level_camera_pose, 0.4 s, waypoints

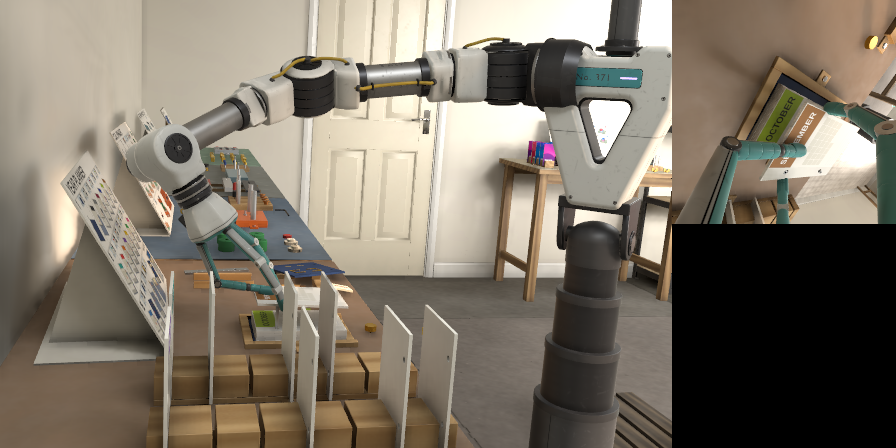R -102 367 1147, 53 84 11, 83 -54 15, 88, tips 0 23 184, 57 29 202, -56 31 202. Base. Camera 1222, 1 19 98, 100 -6 0
R475592537553584511583446515088t500500500i500500500m500500500 B500500500

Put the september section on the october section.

R475594537553584511583446515074i491499500m509498500
